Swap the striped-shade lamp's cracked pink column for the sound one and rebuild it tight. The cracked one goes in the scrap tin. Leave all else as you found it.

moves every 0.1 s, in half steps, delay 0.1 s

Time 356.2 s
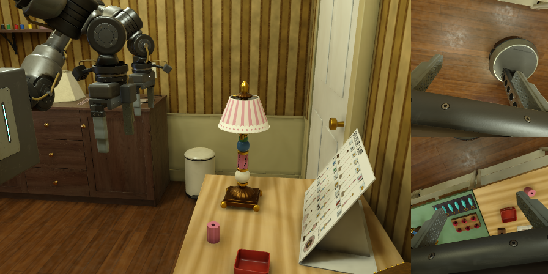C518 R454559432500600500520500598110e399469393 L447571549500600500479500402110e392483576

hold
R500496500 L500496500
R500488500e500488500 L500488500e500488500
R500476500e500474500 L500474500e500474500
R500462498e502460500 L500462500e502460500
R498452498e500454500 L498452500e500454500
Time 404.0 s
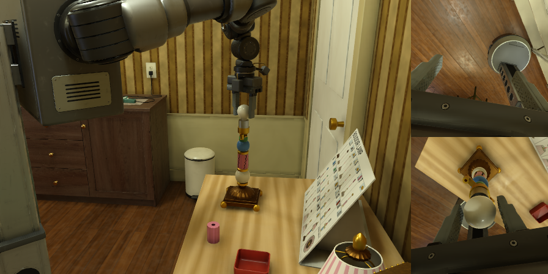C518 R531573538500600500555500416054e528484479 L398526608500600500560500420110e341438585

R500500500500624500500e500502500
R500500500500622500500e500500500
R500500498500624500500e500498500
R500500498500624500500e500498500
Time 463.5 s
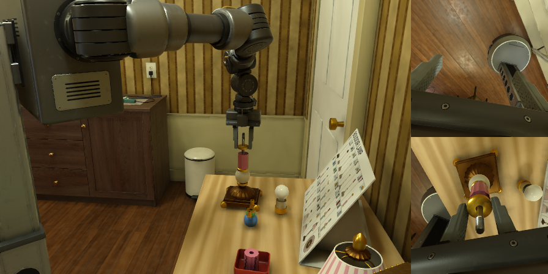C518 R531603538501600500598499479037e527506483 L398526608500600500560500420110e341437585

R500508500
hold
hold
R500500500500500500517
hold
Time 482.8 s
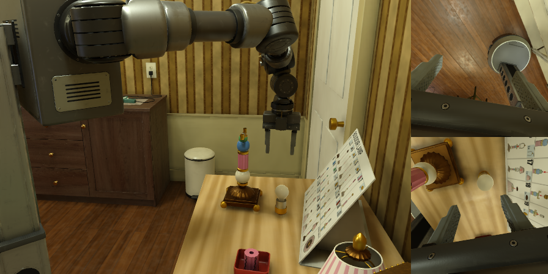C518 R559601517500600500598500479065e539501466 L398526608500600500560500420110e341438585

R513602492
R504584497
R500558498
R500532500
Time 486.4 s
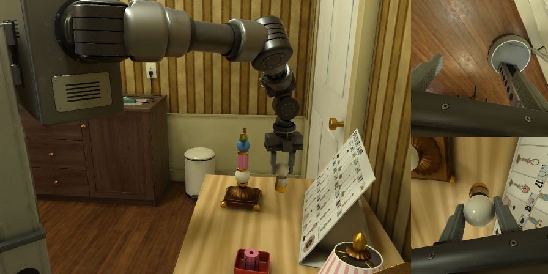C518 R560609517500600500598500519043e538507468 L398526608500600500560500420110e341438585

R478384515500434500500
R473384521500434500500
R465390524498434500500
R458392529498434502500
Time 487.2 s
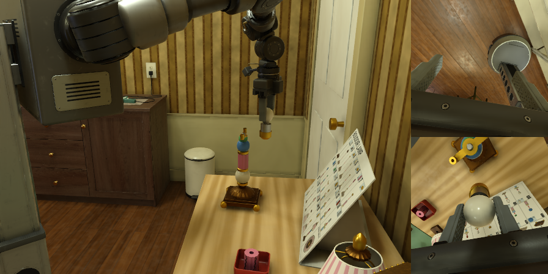C518 R544569528500600500546500589043e531475472 L398526608500600500560500420110e341438585

R429464551500446500500
R438488547500454500500
R458510531500466500500
R478518515500478500500
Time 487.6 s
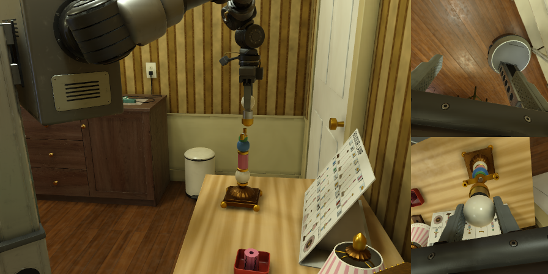C518 R532565537500600500515500599043e524471479 L397526608500600500560500420110e341438585

R494516503500488502500
hold
hold
hold
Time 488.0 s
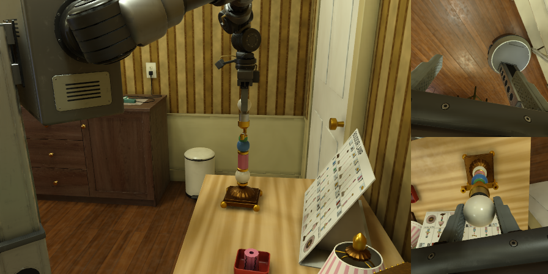C518 R531567538499600500510500600043e524472480 L398526608500600500560500420110e341438585

hold
hold
hold
hold
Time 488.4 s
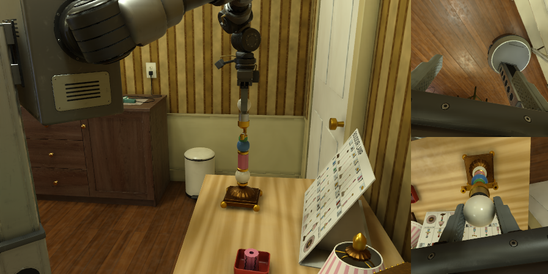C518 R531567538500600500510500600043e524472480 L398526608500600500560500420110e341438585

R500508498
R500518498502500498500
R498524500
R500520500
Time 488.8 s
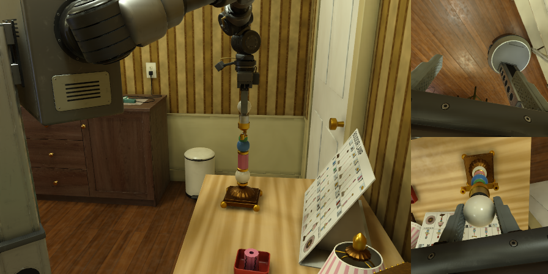C518 R531570538500600500510500600043e524474480 L398526608500600500560500420110e341438585

R500516500
R500512498
hold
hold
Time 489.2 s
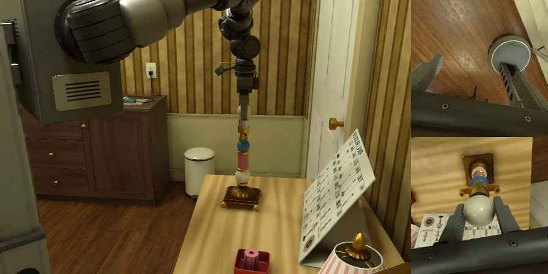C518 R531572538500600501510499600043e525475480 L398526608500600500560500420110e341438585

hold
R500502500500544502500
R500502500500588502500
R500502500500616500500
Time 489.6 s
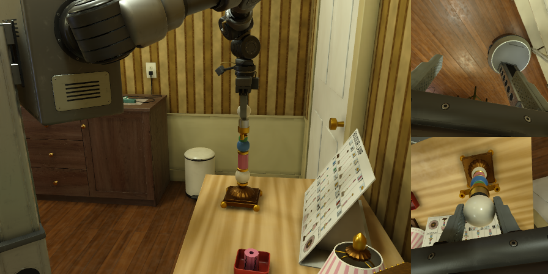C518 R531572538500600500535500594043e526477480 L398526608500600500560500420110e341438585

R500502500500618500500
R500502500500618500500
R500502500500618502500
R500502500500618502500e506518497
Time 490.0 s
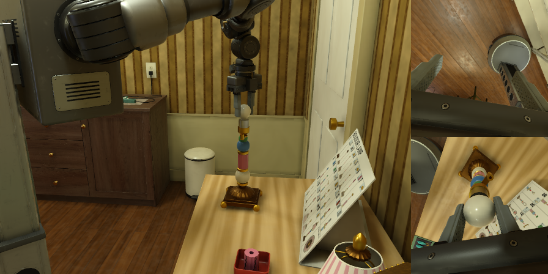C518 R531572538500600500591500541043e528483479 L398526608500600500560500420110e341438585

R500502500500618500500e504510497
R500502500500620500500e500502500
R500502500500618502500e502504498
R500502500502616502500e502502498
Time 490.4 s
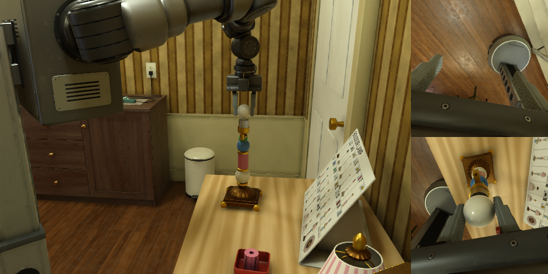C518 R531572537500600500593500464043e528484479 L398526608500600500560500420110e341438585

R500502500502618500500e502498496
R500502500500618500500e500498498
R500502500500618502500e500500500
R500502500500618502500e502504498
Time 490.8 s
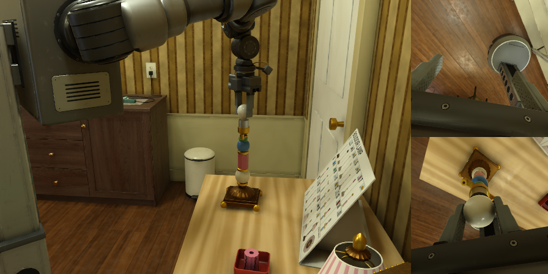C518 R531572537500600500540500408043e528484479 L398526608500600500560500420110e341438585

R500502500502616500500e502502498
R500502500502618500500e502502498
R502502500502618500500e502502498
R502502500500618500500e500500500
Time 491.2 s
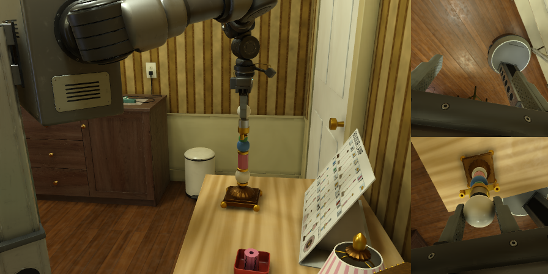C518 R531572537500600500473500404043e528484479 L398526608500600500560500420110e341438585

R502502500500618500500e500500500
R500502500500618500500e500500500
R502502500502618500500e502500498
R502500500500618500500e502502496
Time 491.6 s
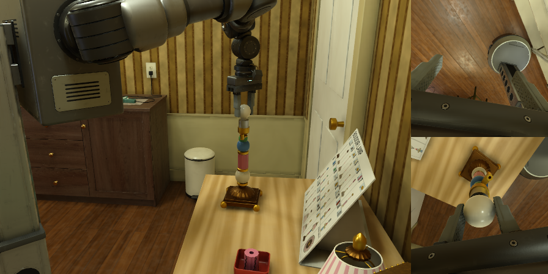C518 R531572538500600500408500460043e528484479 L398526608500600500560500420110e341438585

R502500500500618500500e500500500
R500500500500618500500e502504498
R500500500500618498500e500500500
R500500500500618500500
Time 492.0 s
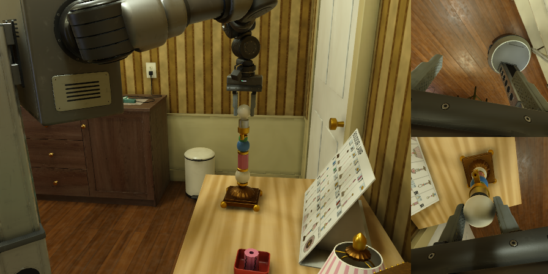C518 R531572538500600500404500528043e528484479 L398526608500600500560500420110e341438585

R502500500500610500500e504514499
R500500500500574500500
R500500500500534500500
hold
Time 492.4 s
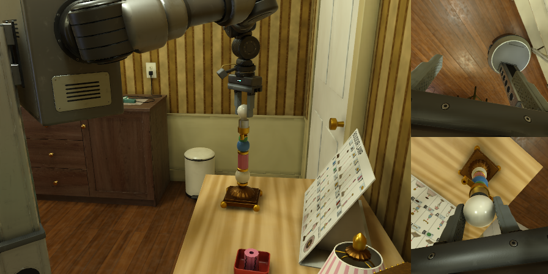C518 R531572538500600500438500578043e529486479 L398526608500600500560500420110e341438585

hold
R500502500500500500511
hold
hold
hold
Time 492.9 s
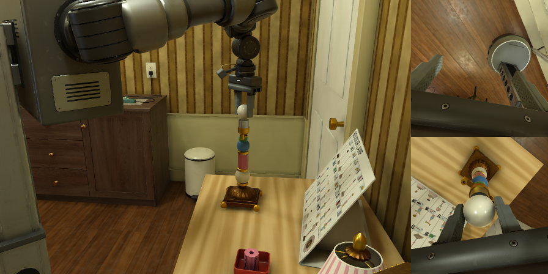C518 R531572538500600500439500579054e529486479 L398526608500600500560500420110e341438585

R500500500500492500500
R500498500500454500500
R500498500500412500500e494476499
R500498500500386500500
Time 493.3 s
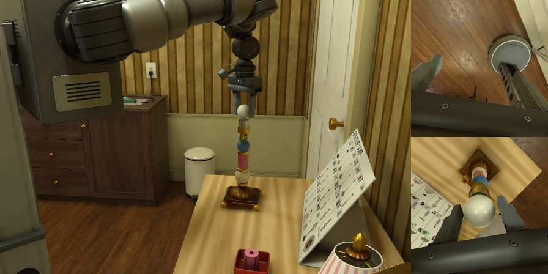C518 R531573538500600500420499560054e529485479 L398526608500600500560500420110e341438585

R500500498500380498500
R500500500500380500500e490472501
R500500500500380500500
R500500500500378500500
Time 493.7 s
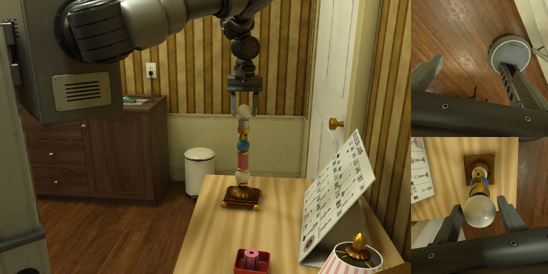C518 R531573538500600500400500494054e527481479 L398526608500600500560500420110e341438585

R500500498500378500500e485470504
R500498498500380500500e490478503
R500498500500378500500e496490499
R500500500502378500500e500498500
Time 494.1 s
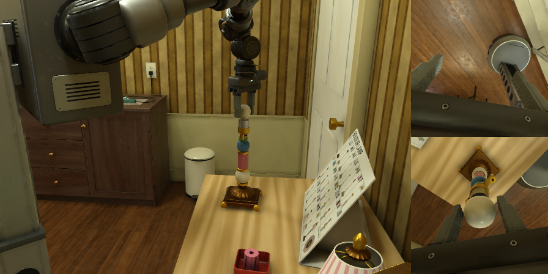C518 R531572538500600500444500417054e524475481 L398526608500600500560500420110e341438585

R502500500500378500500e500500498
R500500498500380500500e500500498
R500500500500380500500e500500500
R500500500500378498500e500498498
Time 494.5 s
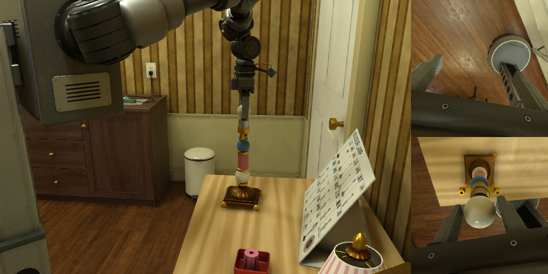C518 R531573538499600500512500401054e524476481 L398526608500600500560500420110e341438585

R500498500502380498500e502500498
R498500500500378500500e498496500
R500498500500380500500e500498500
R500500500500378500500e500502502
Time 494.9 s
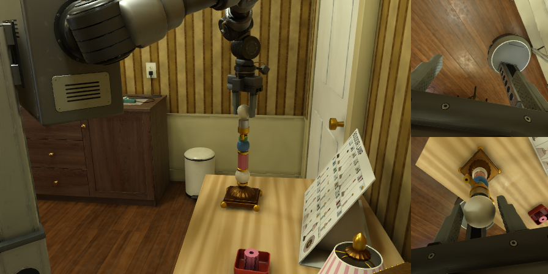C518 R531572538500600500586500449054e524475481 L398526608500600500560500420110e341438585

R500500500500380500500e504506497
R500500498500378500500
R500500500500378500500e498496500
R500500500500380500500e500500500
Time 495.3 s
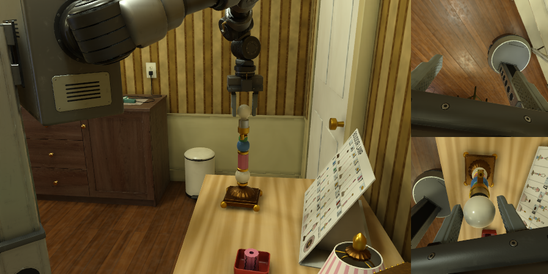C518 R531572538500600500599500517054e524475481 L398526608500600500560500420110e341438585

R500500500500380500500e502504498
R502500500500380500500e502502496
R500500500500378500500e502504498
R500500500500378500500
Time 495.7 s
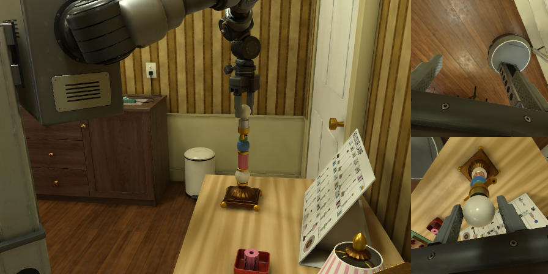C518 R531572538500600500547500588054e525476481 L398526608500600500560500420110e341438585

R500500498500386500500
R500498498500426498500
R498500498500466500500
hold
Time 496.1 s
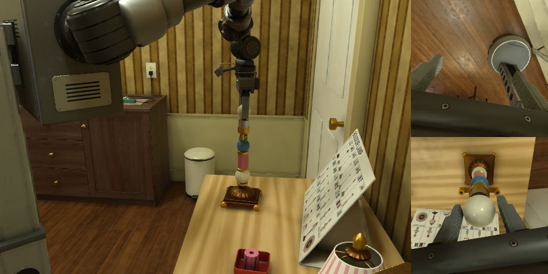C518 R531572538500600500495500600054e523473481 L398526608500600500560500420110e341438585

R502500500500500500487
hold
hold
hold
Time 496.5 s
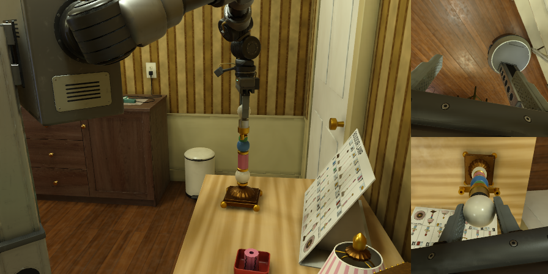C518 R531573538500600500495500600043e523473481 L398526608500600500560500420110e341438585

R500500500500508500500
R500500500500546500497
R500500500500590500500
R500502500500616500500
R500502500502624500500
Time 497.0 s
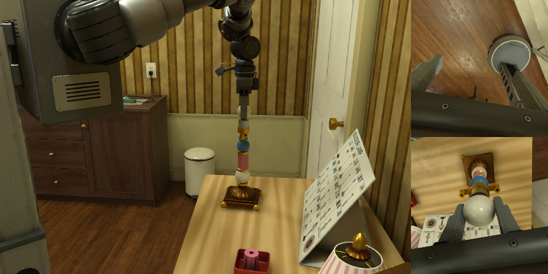C518 R531573538500600500533500595043e525476480 L398526608500600500560500420110e341438585

R500500500502624500500
R500500500500626502500
R500500502500624502500
R500500502500624500500
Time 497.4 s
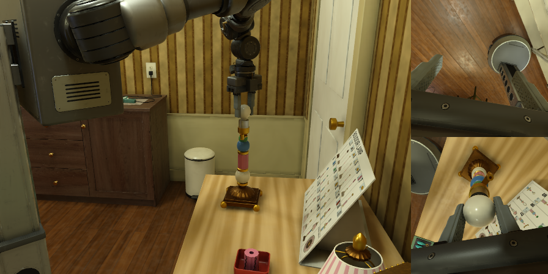C518 R531573537500600500592500539043e528482479 L398526608500600500560500420110e341438585

R500500500500624500500e506514497
R500500502502624500500e502502498
R500500502502624500500e502502498
R500500502500626500500e500500498
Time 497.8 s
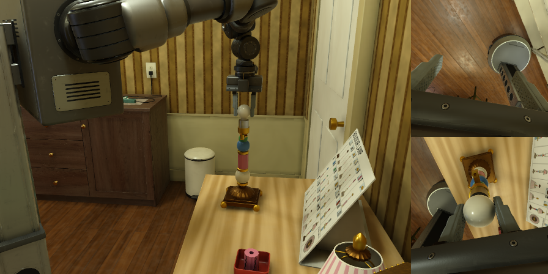C518 R531573537500600500591500459043e529484479 L398526608500600500560500420110e341438585

R502500500500626502500e500500500
R502500500500624500500e500500500
R502500500500624500500e500500500
R502500500500624500500e500498498
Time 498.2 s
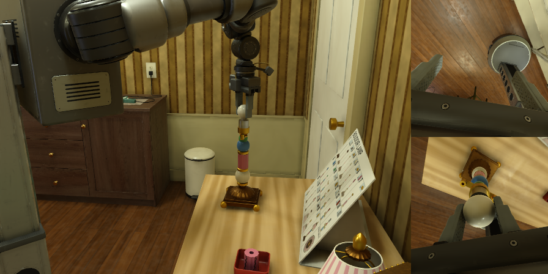C518 R531573537500600500540500409043e529484479 L398526608500600500560500420110e341438585

R502500500502624500500e500498500
R502500500502624500500e502498496
R502500500500624500500e502502496
R502500500500626500500e500500500
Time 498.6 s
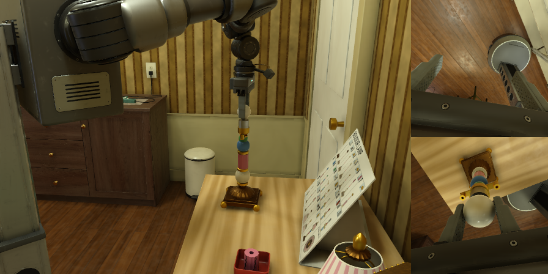C518 R531573538500600500460500408043e528484479 L398526608500600500560500420110e341438585

R502500500500624500500e502502496
R502500500500626500500e500498498
R502500500500624500500e500498498
R500500500500626500500e500498498
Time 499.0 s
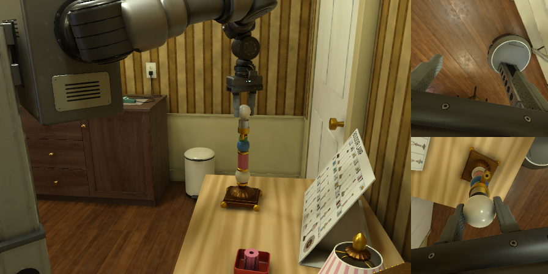C518 R531573538500600500405500468043e529484479 L398526608500600500560500420110e341438585

R500500500500624500500e500496498
R500500500500624500500
R500500500500624500500
R500500500500616500500e504510497
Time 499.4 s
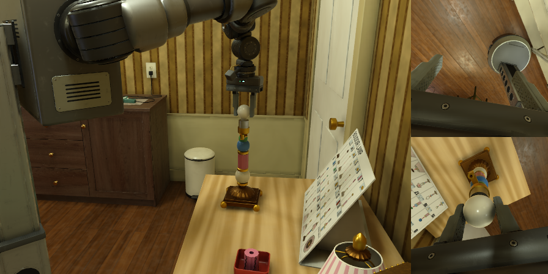C518 R531573538500600500413500549043e528484479 L398526608500600500560500420110e341438585

R500500500500578500500
R500500500500536500500
hold
hold
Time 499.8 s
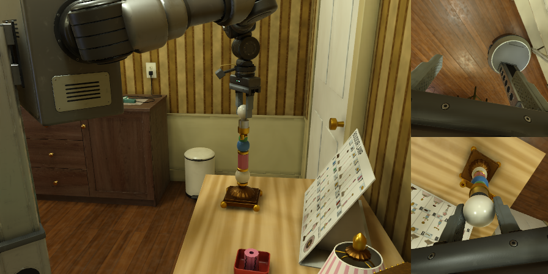C518 R531573538500600500452500588043e529486479 L398526608500600500560500420110e341438585

R500500500500498500511
hold
hold
hold
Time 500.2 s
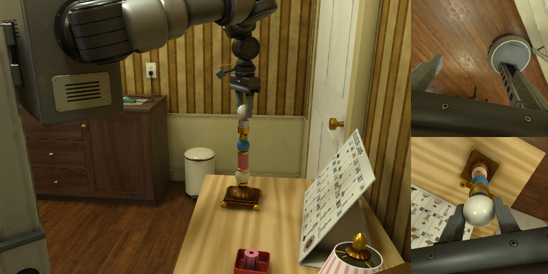C518 R531573538500600500452500588054e529486479 L398526608500600500560500420110e341438585

R500500498500494500500
R500500498502454500500
R500498498502410500500e496476498
R500498500500382500500
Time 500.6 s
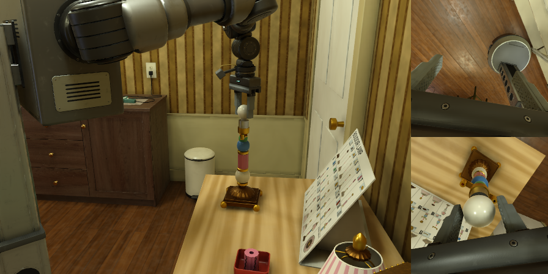C518 R531573538500600501437499577054e529484479 L398526608500600500560500420110e341438585

R500498500500376498500
R498500500500376498500e487470504
R498500500500376500500
R500500500500376500500
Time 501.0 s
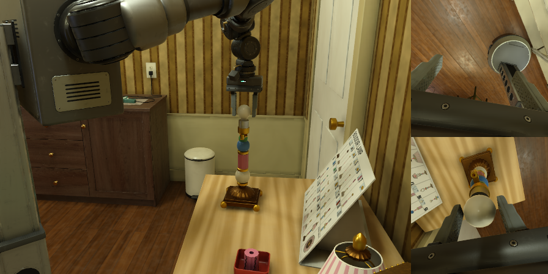C518 R531573538500600501400500506054e526478480 L398526608500600500560500420110e341438585

R502500498500376500500
R502500498500376498500e492484503
R500498500500376498500e496492501
R498500500500376500500e500500500
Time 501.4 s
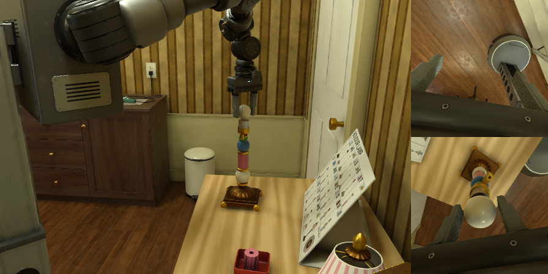C518 R531573538500600501421500438054e525476480 L398526608500600500560500420110e341438585

R500500500500374500500e502504500
R500500500500376500500e502506500
R502498500500376500500e500500500
R500500500500374500500e498498500
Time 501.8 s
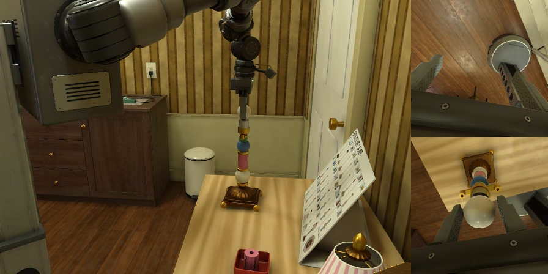C518 R531573538500600500503500400054e525476480 L398526608500600500560500420110e341438585

R500500500500376498500e498496500
R498500498500376498500e500500500
R500498500500376500500e502502498
R500500500500374500500e502502498
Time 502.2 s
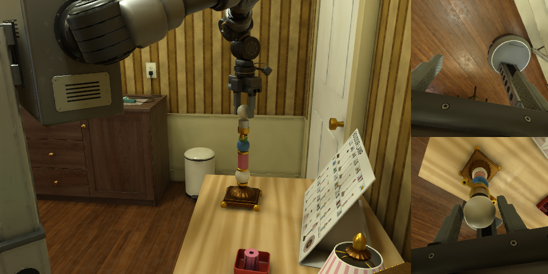C518 R531573538500600500576500435054e525476481 L398526608500600500560500420110e341438585

R502500500500376500500e500500500
R500500500500374500500e498496500
R500500500500374500500e498496500
R500500498500376500500e500498500
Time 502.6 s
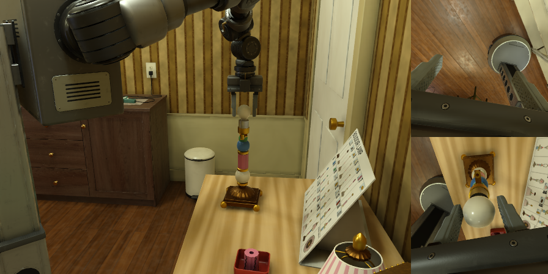C518 R531573538500600500600500503054e524476481 L398526608500600500560500420110e341438585

R500500498500376500500e500498498
R500500500500376500500e502502498
R500500500500376500500
R500498500500376500500
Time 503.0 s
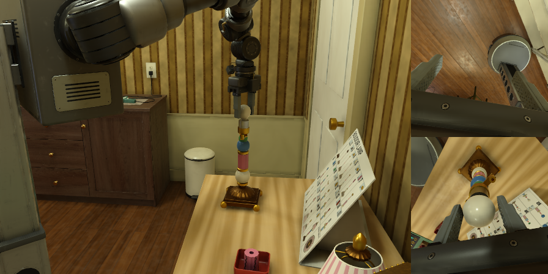C518 R531573538500600500565500576054e524475481 L398526608500600500560500420110e341438585

R500500500500382500500
R498500500500422500500
hold
R500500500500494500500
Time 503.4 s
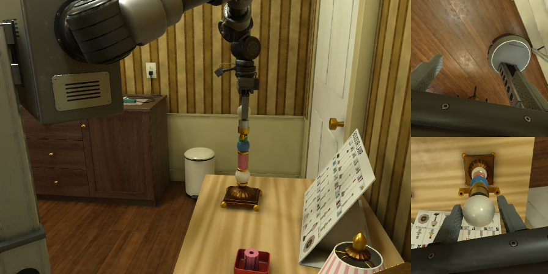C518 R531573538500600500497500600054e522472482 L398526608500600500560500420110e341438585

R502500498500500500487
hold
hold
hold
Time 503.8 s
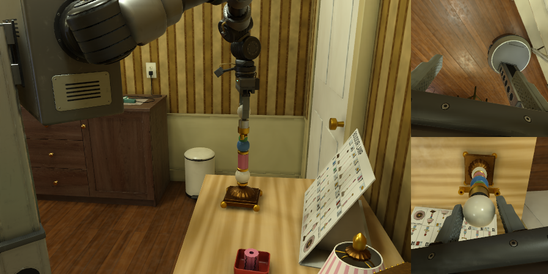C518 R531573538500600500494500600045e522471482 L398526608500600500560500420110e341438585

R498500500500508500500
R500500500500546500496
R500500500500590500500
R500500500500618500500
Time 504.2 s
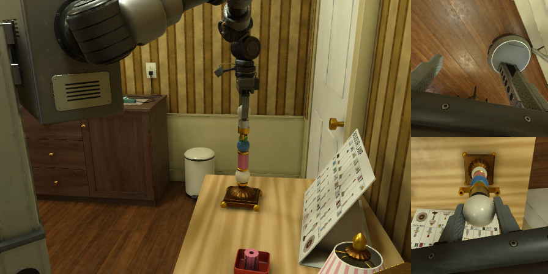C518 R531573538500600500513500599043e523473481 L398526608500600500560500420110e341438585

R498500500502624500500
R500500500502624500500
R500500502500624500500
R500500502500624502500
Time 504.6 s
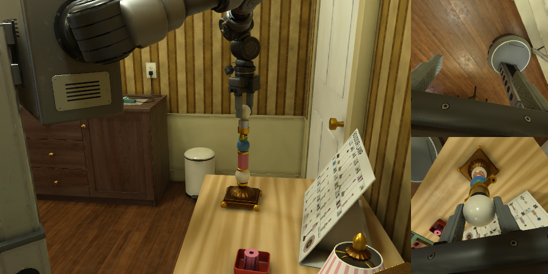C518 R531573537500600500575500566043e526477480 L398526608500600500560500420110e341438585

R500500502500626500500
R500500502502624500500
R500500502502624500500e506516497
R502500502502624500500e502508500
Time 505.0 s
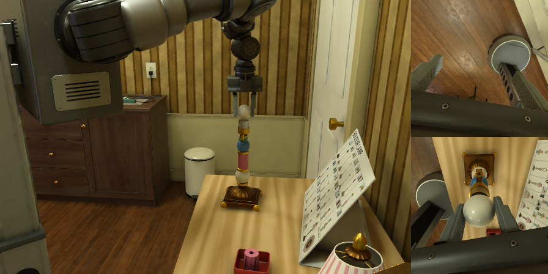C518 R531573537500600500598500479043e529484479 L398526608500600500560500420110e341438585

R502500502500624500500e500502500
R502500502500624500500e500500500
R502500502500624500500e500498498
R502500502502626500500e500496498
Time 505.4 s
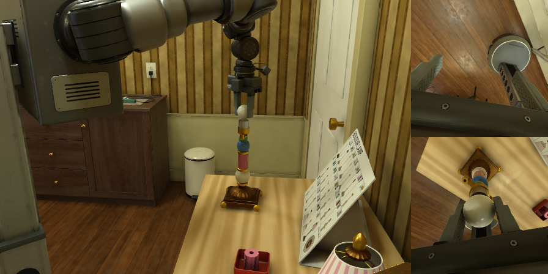C518 R531573537500600500550500414043e528484479 L398526608500600500560500420110e341438585

R502500500502626500500e500494498
R502500500502624500500
R502500500500624500500e500498498
R502500500502624500500
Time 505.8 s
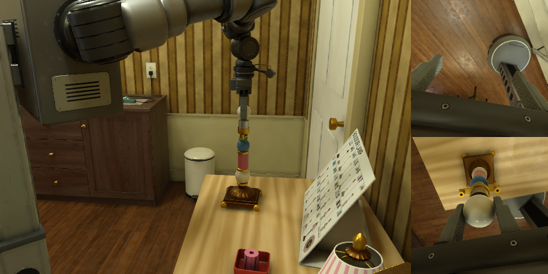C518 R531573538500600500480500402043e529484479 L398526608500600500560500420110e341438585

R502500500502624500500e502498496
R502500500502624500500e502498496
R502500500500624500500e498494500
R502500498500624500500e500500500
